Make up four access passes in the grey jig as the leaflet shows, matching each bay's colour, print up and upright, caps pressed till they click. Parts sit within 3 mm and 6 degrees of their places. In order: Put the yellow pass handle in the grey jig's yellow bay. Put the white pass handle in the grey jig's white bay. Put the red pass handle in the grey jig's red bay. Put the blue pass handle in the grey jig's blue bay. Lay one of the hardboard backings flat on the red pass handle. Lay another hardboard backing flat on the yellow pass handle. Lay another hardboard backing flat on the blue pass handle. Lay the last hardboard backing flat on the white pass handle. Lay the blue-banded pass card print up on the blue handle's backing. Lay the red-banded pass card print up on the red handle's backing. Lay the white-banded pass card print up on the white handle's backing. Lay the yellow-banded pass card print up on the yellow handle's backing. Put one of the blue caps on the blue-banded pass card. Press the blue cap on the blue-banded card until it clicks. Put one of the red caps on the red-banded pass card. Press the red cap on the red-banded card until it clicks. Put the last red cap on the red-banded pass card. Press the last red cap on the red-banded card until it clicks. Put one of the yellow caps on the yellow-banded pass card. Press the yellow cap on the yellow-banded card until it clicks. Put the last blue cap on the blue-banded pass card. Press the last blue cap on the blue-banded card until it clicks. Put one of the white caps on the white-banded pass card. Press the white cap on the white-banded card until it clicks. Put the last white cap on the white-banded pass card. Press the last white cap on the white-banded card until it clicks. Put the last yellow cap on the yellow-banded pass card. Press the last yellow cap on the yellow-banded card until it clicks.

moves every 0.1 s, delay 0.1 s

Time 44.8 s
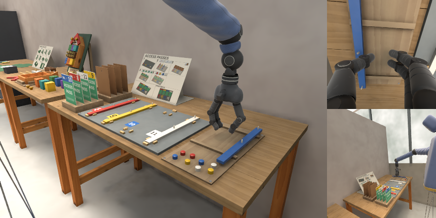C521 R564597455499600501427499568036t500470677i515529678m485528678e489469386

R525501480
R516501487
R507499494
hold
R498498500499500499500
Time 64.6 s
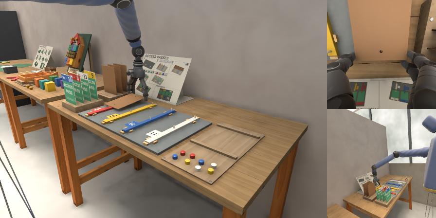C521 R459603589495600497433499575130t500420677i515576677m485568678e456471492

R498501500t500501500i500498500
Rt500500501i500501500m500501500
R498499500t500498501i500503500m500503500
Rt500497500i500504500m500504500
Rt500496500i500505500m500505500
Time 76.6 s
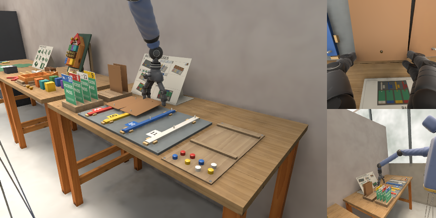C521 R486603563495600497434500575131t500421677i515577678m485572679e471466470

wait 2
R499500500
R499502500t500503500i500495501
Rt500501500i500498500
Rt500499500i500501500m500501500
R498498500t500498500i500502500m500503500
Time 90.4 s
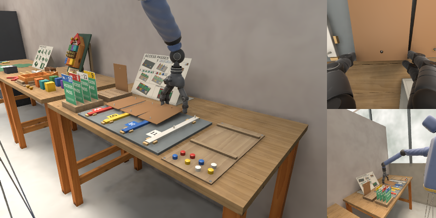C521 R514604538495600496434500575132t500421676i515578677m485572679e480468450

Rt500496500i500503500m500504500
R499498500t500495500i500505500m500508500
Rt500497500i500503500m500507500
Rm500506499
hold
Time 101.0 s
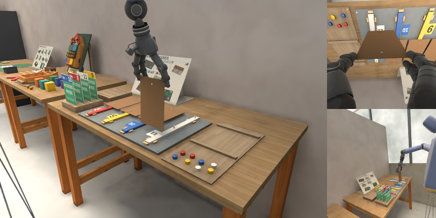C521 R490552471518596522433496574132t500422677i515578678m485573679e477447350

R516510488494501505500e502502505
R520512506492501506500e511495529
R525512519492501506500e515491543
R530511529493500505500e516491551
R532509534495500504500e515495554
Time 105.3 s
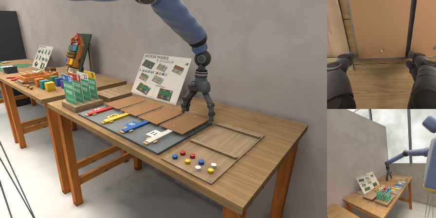C521 R542604512495600496434500575144t500416677i515583678m485583678e485472436

R494472500501500499500t500504501i500498501m500497501
R487469501t500501500i500499500m500499500
R474471505502500498500t500503501i500498500m500498501
R460477507503500498500t500503501i500498500m500497501
R452480508503500497500e503487475
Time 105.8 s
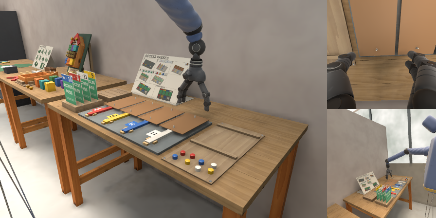C521 R534590514498600499434500575140t500418677i515581679m485581678e486463428

R448481509504500497500t500499499i500501499m500501499e502488478
R447481509504500497500m500502499e501490481
R446482509504500497500t500497499
R447481509504500497500
R447481509504500498500
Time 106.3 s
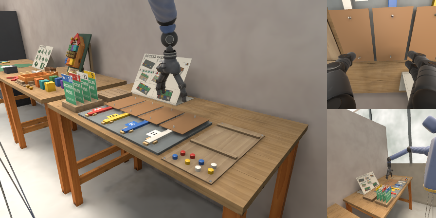C521 R507581518506600506434499575140t500418677i515581678m485580678e488455414

R447481509504500498500e500493494
R447481509504500497500e499492500
R447481510504500497500e499492501
R446482509504500497500e498493506
R447481509504500497500e498492509
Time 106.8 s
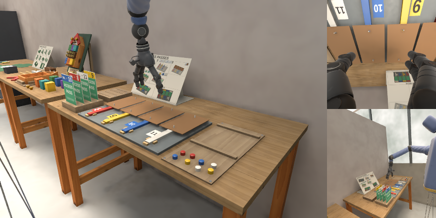C521 R479571523512598514434498575141t500417677i515581678m485581678e487451412

R447482509504500497500e498492511
R447482509504500497500e497492516
R447482509503499497500e496492521
R448481509503499497500e494488525
R447481510504500497500e492486529
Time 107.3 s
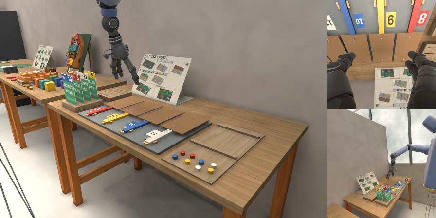C521 R451562528519596521434497575141t500417677i515581678m485581678e485445421

R446482509504500497500e490486533
R446483509504500497500e483474540
R447484511503500497500e476465547
R446486512502500497500e475470549
R446491514e475483550
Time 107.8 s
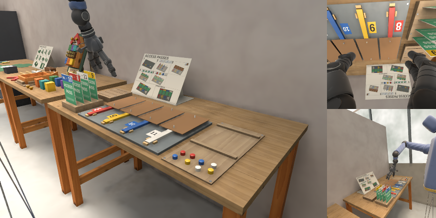C521 R423553533525593528434495575141t500417677i515581678m485581678e476431443

R447495515501499499500e474490550
R447498516e472494551
R446499516e469497552
R446500517e466498551
R447501517e465499548
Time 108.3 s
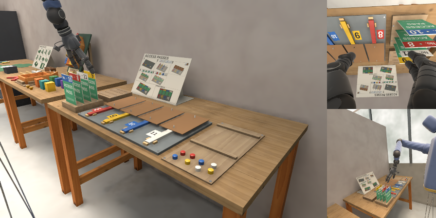C521 R395551541526592529433495574141t500417677i515581678m485581678e459423473

R447501517e464501545
R449501517e458492542
R455504518e450477536
R461507519e447471530
R471508517e463484521
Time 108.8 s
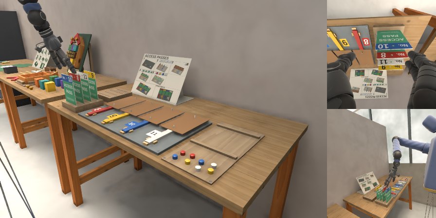C521 R369554551527592529433496574141t500417677i515581678m485581678e434417498

R482507512500500501500e483500513
R493504506
hold
R500499499
hold
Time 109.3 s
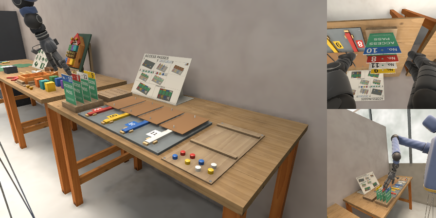C521 R363556555526592529434495575141t500417677i515581678m485581678e422413505

hold
hold
hold
hold
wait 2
R500505502
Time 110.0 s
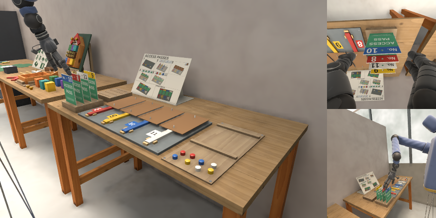C521 R363556555526592529433495574141t500417677i515581678m485581678e422414505

R502511505501500499500
R504516507
R504518508501500499500
R504517507501500499500
R503512506
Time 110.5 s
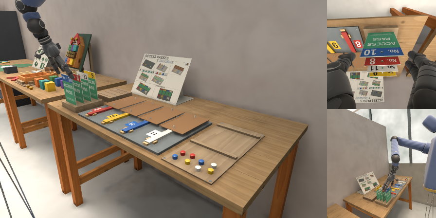C521 R365563558527592530433495574141t500417677i515581678m485581678e423419508

R500505503
R499501500
hold
Rt500506500i500495500m500496500
Rt500513500i500487500m500488500
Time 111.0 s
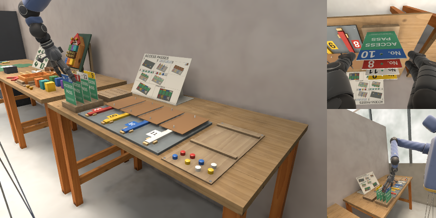C521 R366567560527591530433495574141t500417677i515581678m485581678e423422509

Ri500487500m500488500
Rt500508500i500495500m500489500
Rt500494500i500500501m500495500
Rt500496501i500496501m500500501
Rt500498501i500494501m500501500
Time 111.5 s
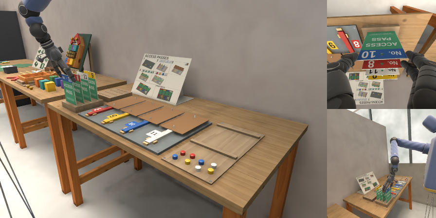C521 R366567560527591530433495574123t500424677i515574678m485567678e423422509

Rt500503500i500493500m500498500
Rt500504500
Rt500504500i500495500m500497500
hold
R498498499i500495501
R498493500i500494501
R499486500e500489494
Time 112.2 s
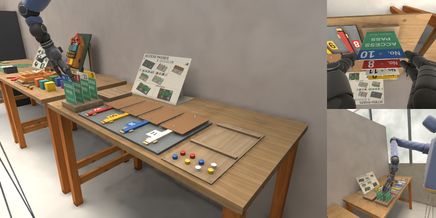C521 R366566560527591530433495574121t500424677i515570678m485565678e423422509

R499479500
R498475500
R499477500
R499484500
R499491500
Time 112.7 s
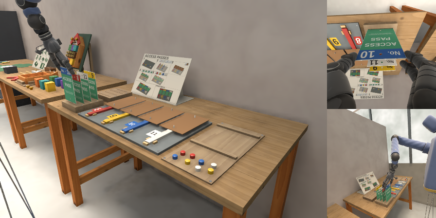C521 R366556560527591531433495574121t500424677i515570678m485565678e423414505

hold
hold
hold
hold
hold
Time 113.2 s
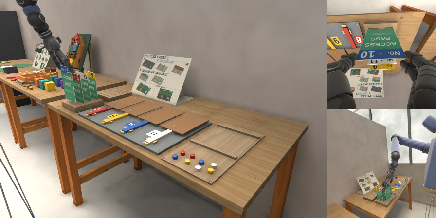C521 R366555560527591530433495574121t500424677i515570678m485565678e423413504

hold
R498500500
hold
hold
R499499500
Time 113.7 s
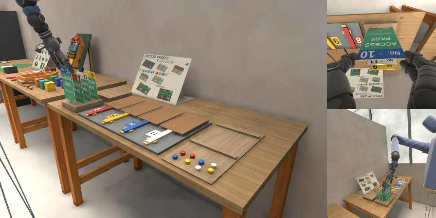C521 R366555560527591530433495574121t500424677i515570678m485565678e423413504

hold
R500499499
R506499495
R514499489e515499488
R525499482e525498479
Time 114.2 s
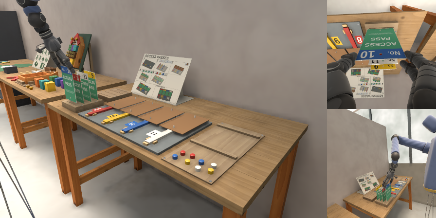C521 R368555558527591530433495574121t500424677i515570678m485565678e425413503

R534499476499500501500e536499469
R541499470498500502500e544501459
R544499468e546502454
R545499467499500501500e545503450
R545499468498500501500e543504448
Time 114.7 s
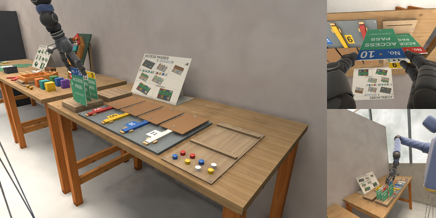C521 R389555544525592529433495574121t500424677i515570678m485565678e443412486

R544499469498501501500e541505445
R544499468498501501500e538506442
R544499468498500501500e536507438
R545499468498500501500e533508436
R545499469498500501500e530510434
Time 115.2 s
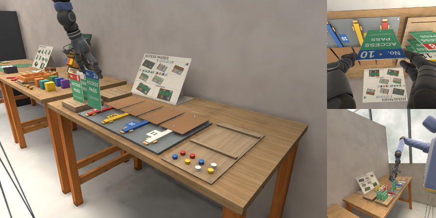C521 R414555527523594527433495574121t500424677i515570678m485565678e464414455

R545499469e526511433
R545499468498501501500e523512431
R544499468498501501500e519513431
R544499468498500501500e514513432
R545499469e510514434
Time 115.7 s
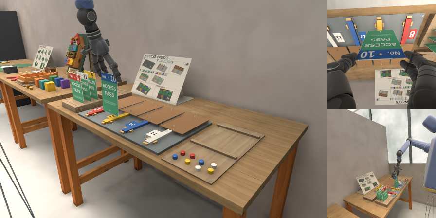C521 R439556509520595524434495575121t500424677i515570678m485565678e477419419

R545498469498501500500e508514435
R544499469498501501500e505517438
R540501473498500501500e505527445
R535503480497500502500e507538456
R529509491494501504500e509537480
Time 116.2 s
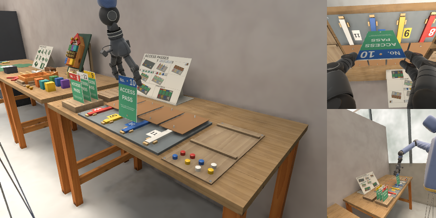C521 R463556494518596521433496575121t500424677i515570678m485564678e481428386

R525514504492501506500e508522506
R525514519492500506500e506508527
R528511529493500505500e505503537
R531508534495500504500e504503540
R532509534496500503500e503505542
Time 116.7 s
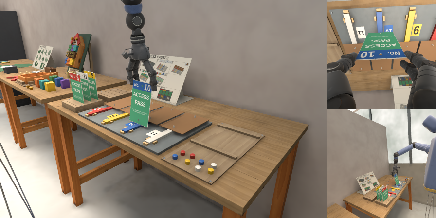C521 R480564502506600508434498575121t500424677i515570678m485564678e485438396

R532513534497500502500e502508543
R530517534497500502500e501511544
R529521533498500502500e500515545
R527525531498500501500
R525530528498500500500
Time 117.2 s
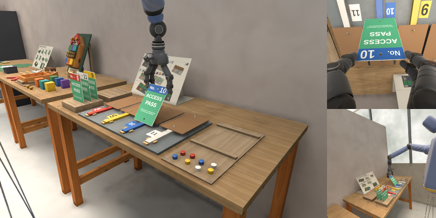C521 R496573519500600502434498575121t500424677i515570678m485564678e485442415

R523533526499500500500
R519535522
R516535518500500499500
R513533515499500500500e496526529
R511528514e495523528
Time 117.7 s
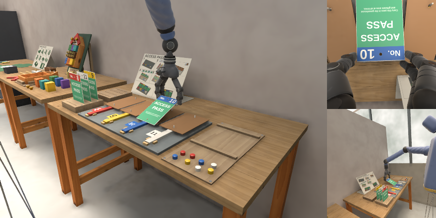C521 R507592531498600499434499575121t500424677i515570678m485564678e484455435

R508521511499500500500e496525522
R506515508499500501500e497528516
R505511506499500501500e497523514
R504509505499500500500
R501504504
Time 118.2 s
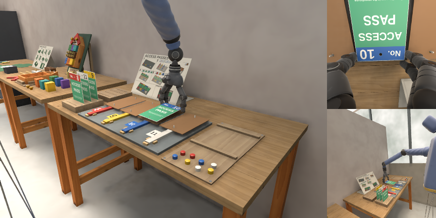C521 R512602536495600497434499575121t500424677i515570678m485564678e482466446

hold
hold
hold
hold
R498500500
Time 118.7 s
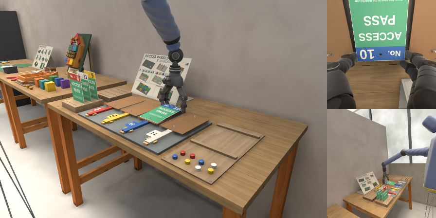C521 R512603537496600496434500575121t500424677i515570678m485564678e481468448

R498502500i500496500
Rt500501500i500499500
Rt500499500i500501500m500501500
Rt500498500i500502500m500503500
Rt500496500i500503500m500504500
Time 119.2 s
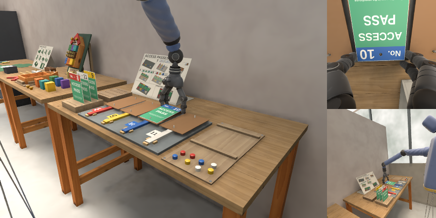C521 R512604537496600496434500575123t500423676i515571678m485565678e481468448

Rt500495500i500504500m500505500
Rt500497500i500506500m500510500
Rt500501500m500509500
hold
hold
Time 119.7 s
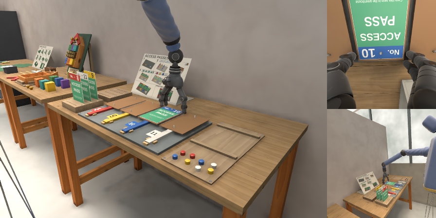C521 R512604537496600496434500575134t500419677i515577678m485575679e481468448

hold
hold
hold
Rm500501499
hold
R499497500
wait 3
R498491500
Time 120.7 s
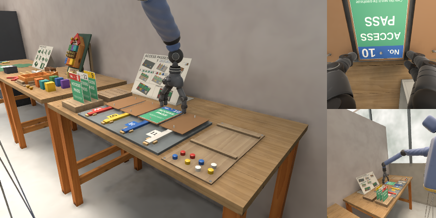C521 R512604537496600496434500575135t500420676i515577678m485577678e481468448

R497481500t500497500i500504500m500504500
R494471500
R487467500501500499500
R474469501503500498500
R461472501504500497500e504482480
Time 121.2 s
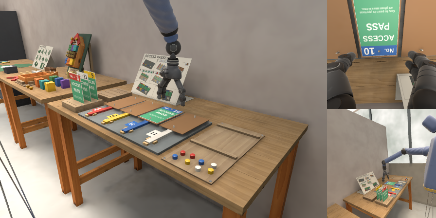C521 R509592537497600498434500575141t500417676i515581678m485581678e482462444

R453475501504500496500
R450475501505500495500
R449475502505500496500
R448476501505500496500
R448476502505500496500e500488492
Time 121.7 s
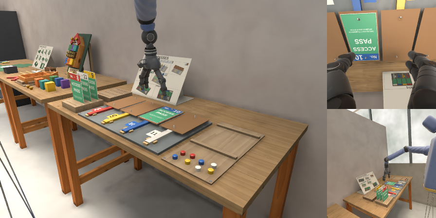C521 R481577538507599508434499575142t500417676i515581678m485581678e484451431

R449475501505500496500e499487495
R449475501505500496500e498488499
R449475501505500495500e497487503
R449476501505500495500e496487507
R448476502505500496500e494486512
